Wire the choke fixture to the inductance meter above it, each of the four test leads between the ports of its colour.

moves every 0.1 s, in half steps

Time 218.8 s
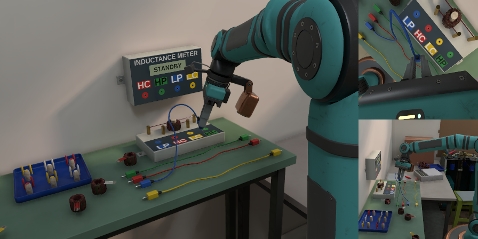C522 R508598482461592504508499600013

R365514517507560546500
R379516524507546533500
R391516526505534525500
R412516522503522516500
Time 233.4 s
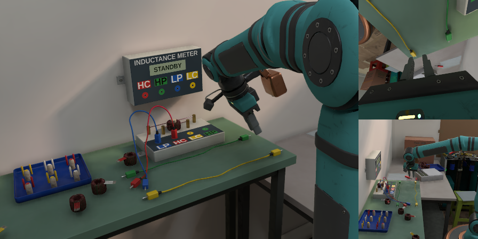C522 R553603477547587514473499596022

R595550485526460423500
R573542488524466438500
R552532493519474458500
R530518495512484474500
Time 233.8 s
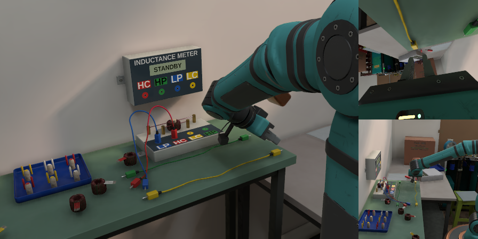C522 R564610475568565534456500590022

hold
hold
hold
hold
R503502500
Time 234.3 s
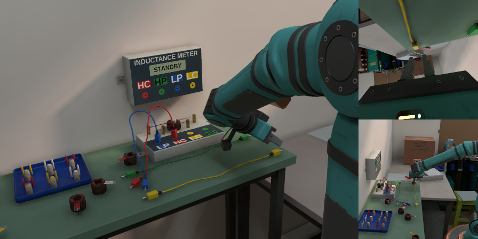C522 R565610475570562536454500589022

R503512500
R504522499
R504534499
R504540499
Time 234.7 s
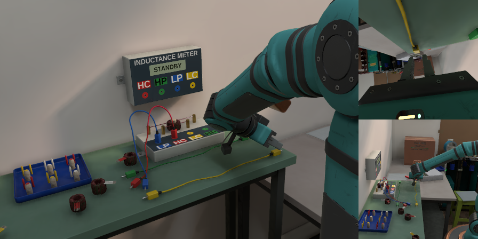C522 R566614475570562536454500589022

R503538500
R503532500
R503520500
hold
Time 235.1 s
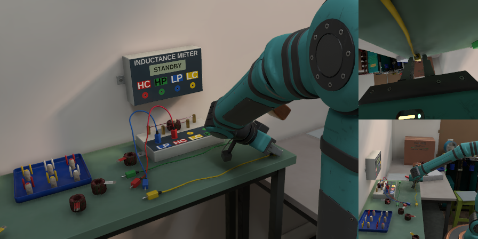C522 R566619475570562536454500589022

hold
hold
R503500500500500500478
hold
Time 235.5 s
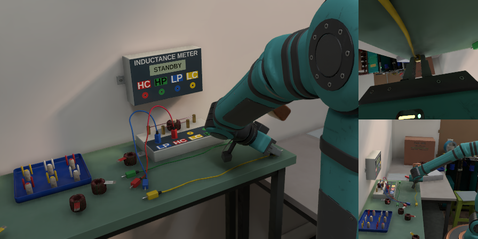C522 R566619475570562536454500589014

hold
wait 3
R502484499498500504500
R500466497493500511500
R493446501485500526500
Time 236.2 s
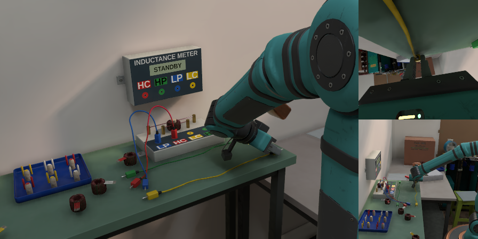C522 R566618475569563535454500589013

R481432505475500545500
R463432512468500564500
R450436518461500578500
R438440526458504587500
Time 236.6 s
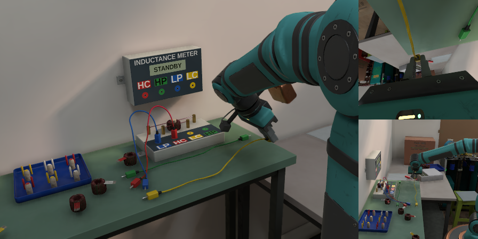C522 R561607476548585523455501589013

R428446532456510594500
R416456540462526595500
R407470547469544591500
R402484554477562585500
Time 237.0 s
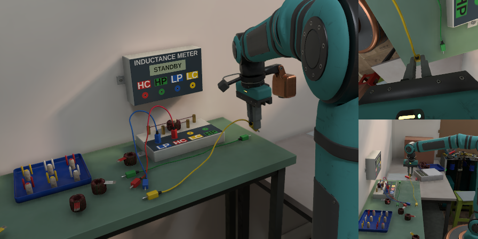C522 R549600481502600501465499594013

R399496557485574578500
R393504559492580575500
R387508558500580571500
R383512554503574560500
